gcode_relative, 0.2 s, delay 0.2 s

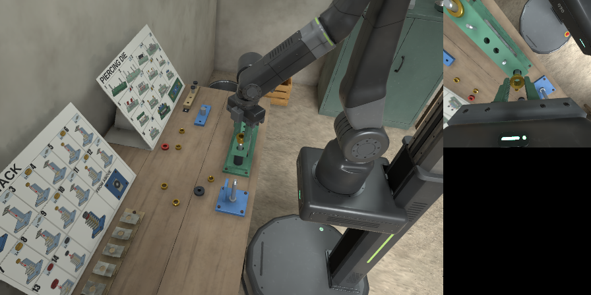R 377 -40 149, 0 0 -100, -76 65 0, 31. Base. Camera 381 665 775, 6 -71 -70, -99 -14 6

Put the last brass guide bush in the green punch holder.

G91 G1 X-0.4 Y0.5 Z-4.9 A0.0 B0.0 C0.0 S21.7
